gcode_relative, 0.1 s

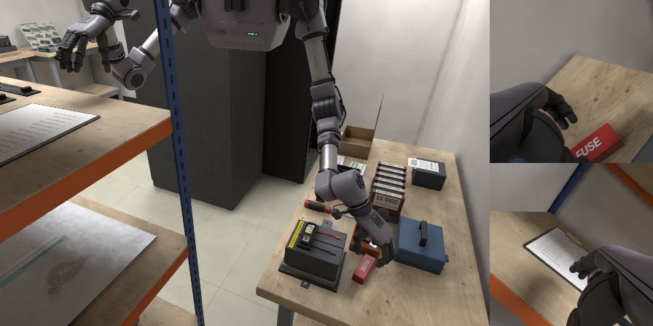R 536 -224 543, 26 -1 -97, 97 5 26, 96, tips 15 -12 123, 26 105 124, 5 106 125, -16 106 122, -40 102 103. L 439 566 68, 0 0 -100, -30 -95 0, 47, tips 15 -16 124, 23 -78 125, 5 -78 125, -11 -40 66, -27 -38 60. Base. Camera 1144 476 755, -79 -33 -52, -39 92 0

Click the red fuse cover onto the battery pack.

T2 G91 G1 X0.0 Y0.1 Z-9.0 A0.0 B0.0 C0.8 S46.8
